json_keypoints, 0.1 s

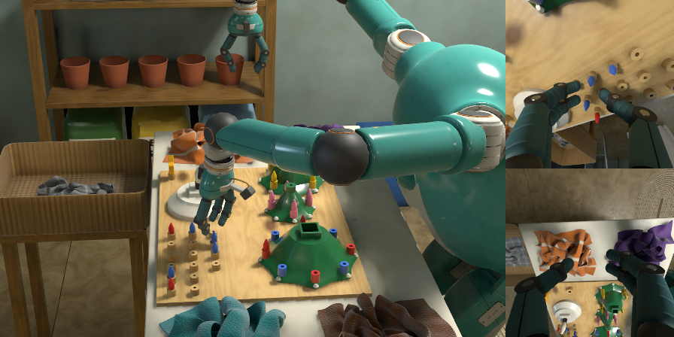R 462 -443 964, 0 0 -100, -100 -1 0, 47, tips 0 -32 145, 12 32 147, -12 31 147. L 577 113 829, 10 -17 -98, 59 81 -8, 26, tips 0 22 145, 12 -21 147, -12 -21 146. Base. Camera 631 1543 1714, -9 -88 -47, -100 9 1
{"right": {"points": [461.9, -443.1, 1084.2, 495.3, -442.9, 964.2, 428.7, -443.5, 964.2], "thumb": [0.0, -32.2, 145.3], "index": [11.5, 31.8, 146.7], "middle": [-11.5, 31.2, 146.5]}, "left": {"points": [565.7, 133.2, 946.8, 590.7, 131.3, 827.2, 563.7, 94.0, 831.1], "thumb": [0.0, 22.3, 145.2], "index": [11.5, -21.0, 146.6], "middle": [-11.5, -21.0, 146.5]}, "base": [0.0, 0.0, 0.000]}

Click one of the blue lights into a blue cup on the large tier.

{"right": {"points": [462.0, -443.4, 1084.1, 495.4, -443.2, 964.1, 428.6, -443.8, 964.1], "thumb": [0.0, -32.0, 145.0], "index": [11.5, 32.2, 146.7], "middle": [-11.5, 30.7, 146.4]}, "left": {"points": [565.2, 134.1, 934.8, 587.9, 128.9, 815.5, 565.5, 98.1, 818.8], "thumb": [0.0, 18.3, 145.2], "index": [11.5, -16.0, 146.6], "middle": [-11.5, -16.0, 146.5]}, "base": [-0.1, 0.0, 0.000]}
